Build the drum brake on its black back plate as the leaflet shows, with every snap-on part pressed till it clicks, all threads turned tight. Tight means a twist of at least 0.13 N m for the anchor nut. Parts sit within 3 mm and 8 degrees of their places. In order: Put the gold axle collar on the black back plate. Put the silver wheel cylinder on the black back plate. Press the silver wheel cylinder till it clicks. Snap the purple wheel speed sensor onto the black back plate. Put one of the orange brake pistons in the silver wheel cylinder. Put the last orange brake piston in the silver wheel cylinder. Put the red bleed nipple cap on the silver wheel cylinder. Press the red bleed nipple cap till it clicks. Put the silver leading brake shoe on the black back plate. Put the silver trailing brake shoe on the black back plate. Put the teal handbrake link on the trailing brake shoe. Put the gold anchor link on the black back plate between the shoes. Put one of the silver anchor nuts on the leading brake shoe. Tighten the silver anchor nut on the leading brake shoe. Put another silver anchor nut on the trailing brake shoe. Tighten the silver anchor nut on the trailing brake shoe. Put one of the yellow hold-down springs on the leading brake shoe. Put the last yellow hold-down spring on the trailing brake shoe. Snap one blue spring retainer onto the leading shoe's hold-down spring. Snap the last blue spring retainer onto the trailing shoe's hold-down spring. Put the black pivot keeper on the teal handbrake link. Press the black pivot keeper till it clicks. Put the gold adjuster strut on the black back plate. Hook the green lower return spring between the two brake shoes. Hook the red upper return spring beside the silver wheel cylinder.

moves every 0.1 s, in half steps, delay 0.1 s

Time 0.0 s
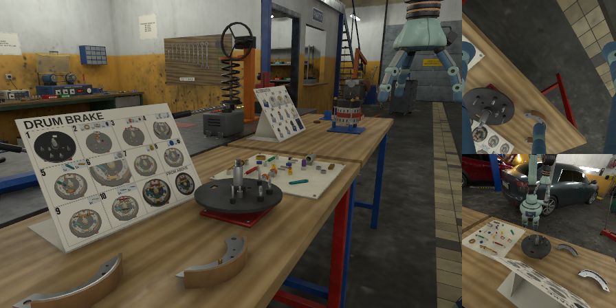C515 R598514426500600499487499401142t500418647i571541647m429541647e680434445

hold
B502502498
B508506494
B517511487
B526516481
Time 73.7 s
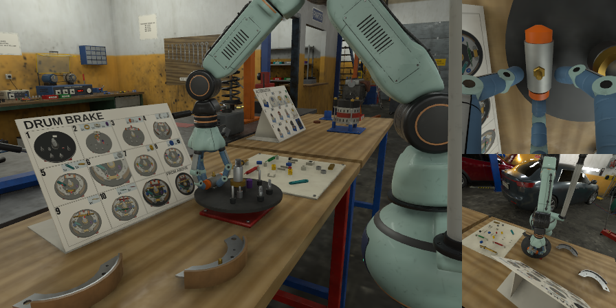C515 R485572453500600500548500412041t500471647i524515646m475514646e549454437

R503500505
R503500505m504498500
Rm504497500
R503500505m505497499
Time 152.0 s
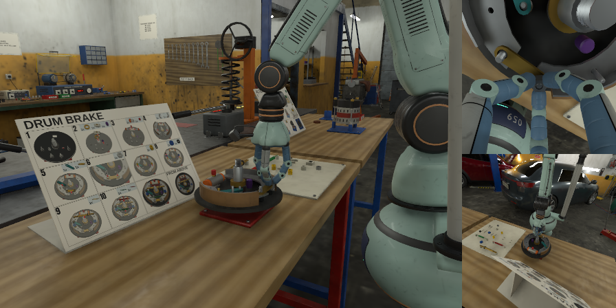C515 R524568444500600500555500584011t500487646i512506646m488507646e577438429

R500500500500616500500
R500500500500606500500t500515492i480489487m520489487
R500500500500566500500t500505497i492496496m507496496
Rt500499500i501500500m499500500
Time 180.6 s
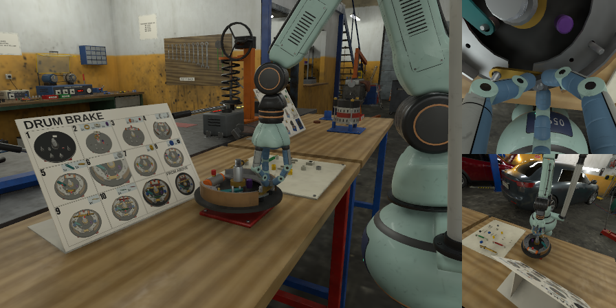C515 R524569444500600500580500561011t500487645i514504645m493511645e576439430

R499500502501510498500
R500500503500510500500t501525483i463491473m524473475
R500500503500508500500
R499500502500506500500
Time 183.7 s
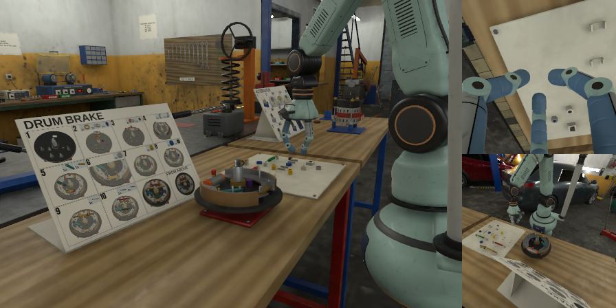C515 R554560495499600499458500591025t500479646i518510646m482511646e584439441

R560518597501420498500
R559520595503420500500
R552522585503430500500
R542522569501442498500
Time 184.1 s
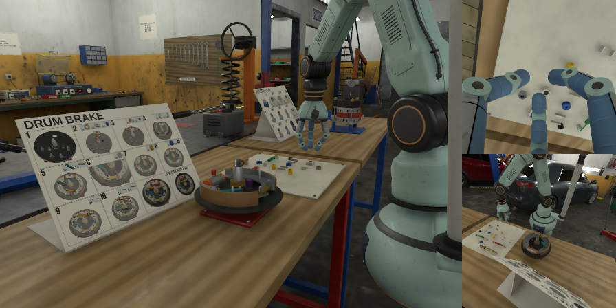C515 R567563516499600499414499551025t500479646i518510646m482511646e584444456

R534524557501452498500
R527524549501460498500
R525530542503466500500
R523542538503468500500
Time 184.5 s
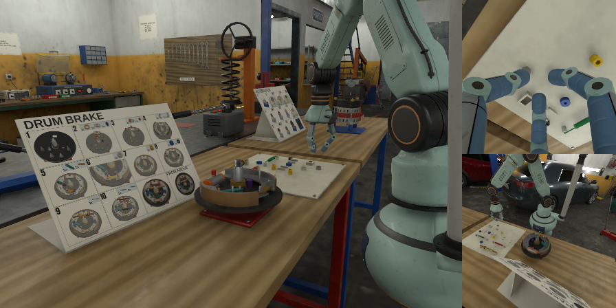C515 R574568528500600499402500519025t500479646i518510646m482511646e585449466

R517548530501476498500
R508544515501488498500
R502532504
hold
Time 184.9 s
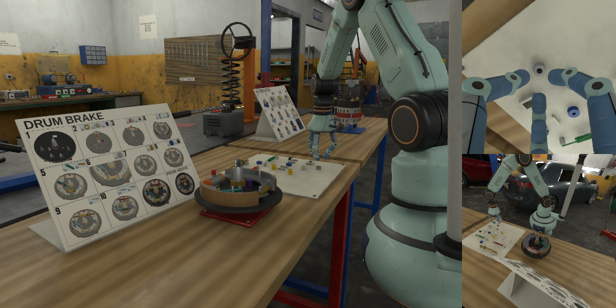C515 R578578533500600500400500504025t500479646i518510646m482511646e585454474

hold
R501500498
hold
R500500500500492500500
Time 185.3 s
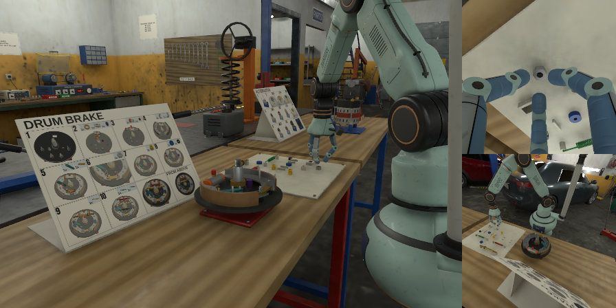C515 R578579533500600500400500504025t500479646i518510646m482511646e585454474

R499500502500478500500
R499502502500458500500
R498502499500440500500
R498502499500432500500
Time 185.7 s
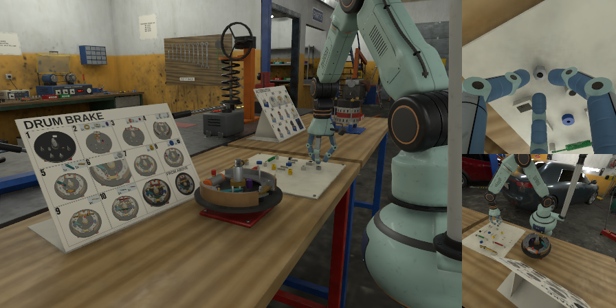C515 R577579533500600500402500481025t500479646i518510646m482511646e585454474

R500502500500426500500
R500502500498426499500
R500502500498428499500
R500508500500442500500
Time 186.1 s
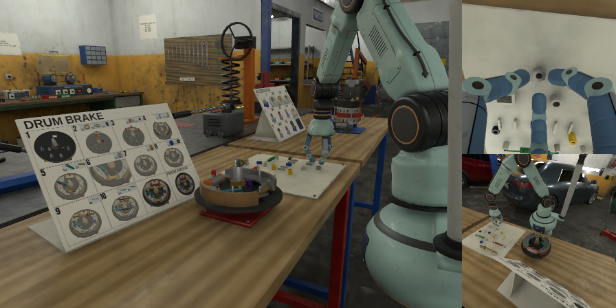C515 R577580533500600500427500432025t500479646i518510646m482511646e585455474

R500516500500462500500
R500524500500480500500
R500526500
R500522500t500505500i496498500m504498500
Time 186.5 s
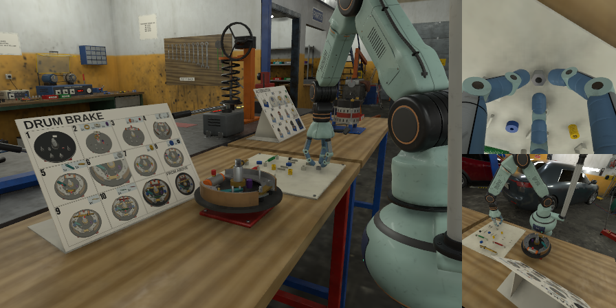C515 R577583533500600500446500416025t500479646i518510646m482511646e584456476

hold
R500502500t500505500i496498500m504498500
Rt500505500i496498500m504497500
Rt500505500i496498500
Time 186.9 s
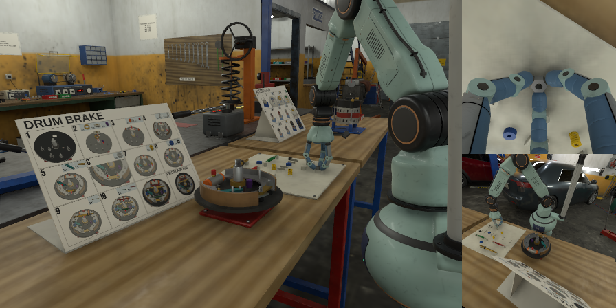C515 R577586533500600500447500415016t500484646i514508646m486509646e584457477

Rt500501500i496498500m501499500
Rt500504498i494497497m506496497
Rt500512493i485491490m516491490
Rt500520488i477486483m524486483
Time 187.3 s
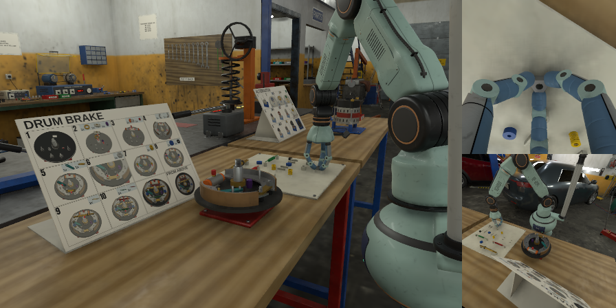C515 R577586533500600500447500415013t500486647i512507647m487508647e584457477

Rt500520488i476486482m525486482
R500496500
R500486500
R500476500
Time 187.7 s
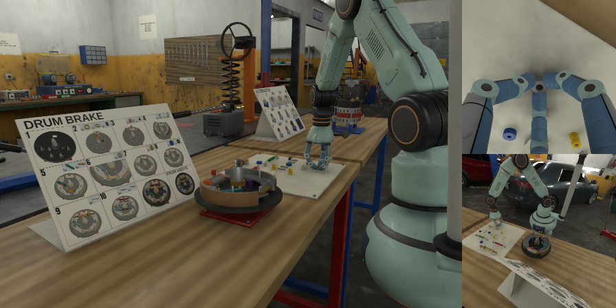C515 R577586533500600500446500416011t500488646i512507646m488507646e584457477

R500470500
R500476500
hold
R500498500
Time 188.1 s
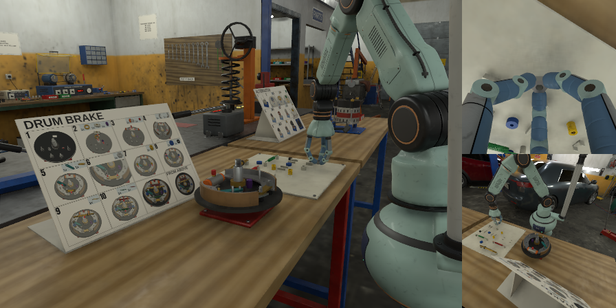C515 R577580533500600500446500416011t500488646i512507646m488507646e585455474

hold
R500500500
R497488497500498500500
R494468492500496500500
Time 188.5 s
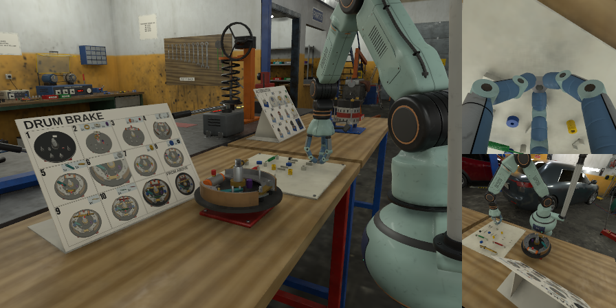C515 R577579533500600500447500415011t500488646i512507646m488507646e585454473

R485452472500488500500
R468444445500474500500
R451448421500464500500
R442454407499460502500
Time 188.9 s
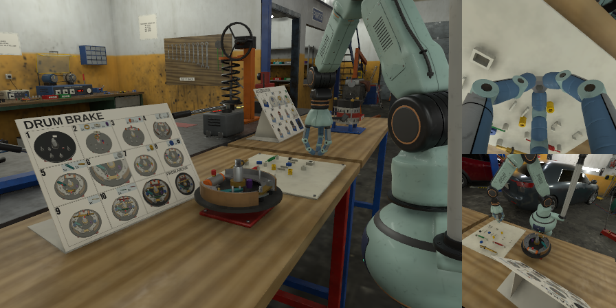C515 R571568522500600501463501407011t500488646i512507646m488507646e584446460

R437464401497456500500
R435472397498452499500
R435476394500452500500
R435478394499452502500
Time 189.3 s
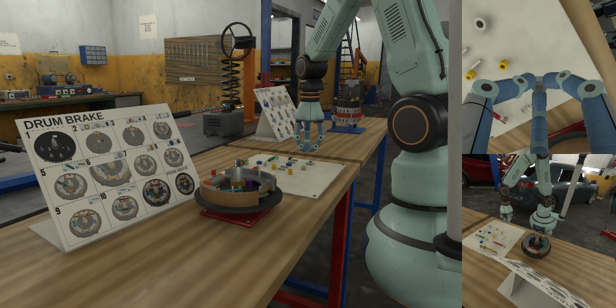C515 R557561499500600501497501400011t500488646i512507646m488507646e584439441

R435480394497452500500
R433482393497452500500
R433482393497452500500
R435482394497454500500
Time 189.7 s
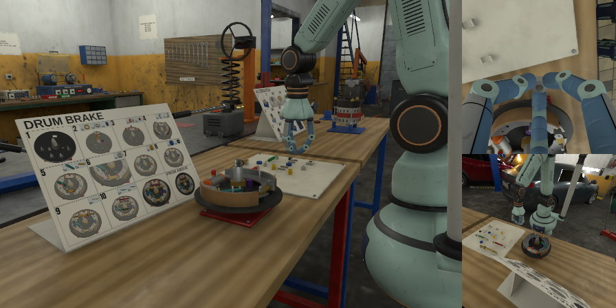C515 R543557475501600501533501406011t500488646i512507646m488507646e588436429

R433484393497452500500
R433488393496452502500
R434492395496454502500
R435498397499454502500
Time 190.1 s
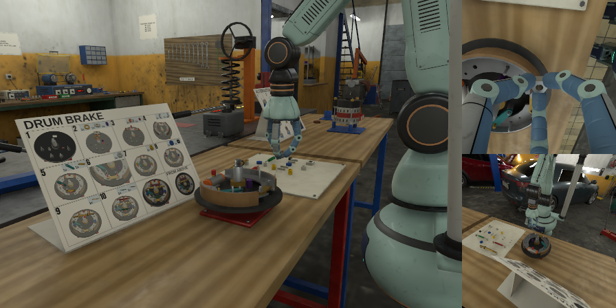C515 R529554452501600501564500423011t500488646i512507646m488507646e590435426

R440514406499458502500
R448532418496464502500
R462544442497474500500
R480548471497488500500
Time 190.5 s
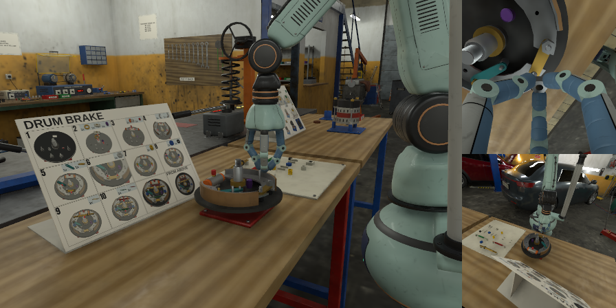C515 R518559435501600501583500444011t500488646i512507646m488507646e580437426

R494538492
R500516500499500502500
hold
hold
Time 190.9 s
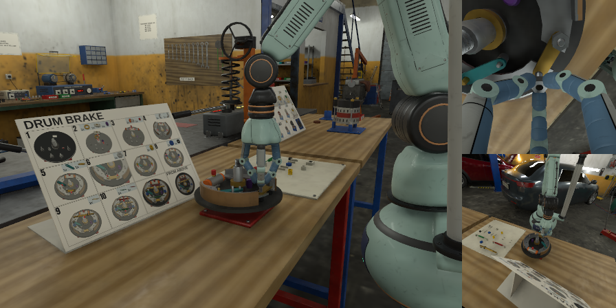C515 R518564433500600500583500445011t500488646i512507646m488507646e576438427

hold
R497502500
R498504499
R500508500
